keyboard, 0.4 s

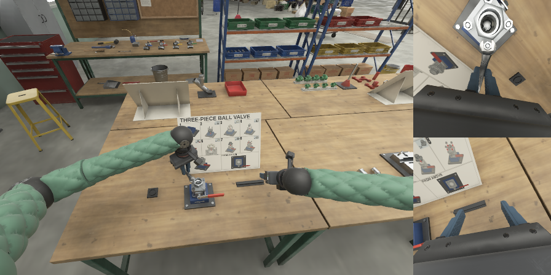R 282 628 443, 0 77 64, 100 0 0, 81. L -97 652 485, -1 100 0, -81 -1 -59, 13. Base. Head 0 42. Camera 764, 0 68 74, 100 0 0

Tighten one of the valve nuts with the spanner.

L> d7 w5 e9 x13
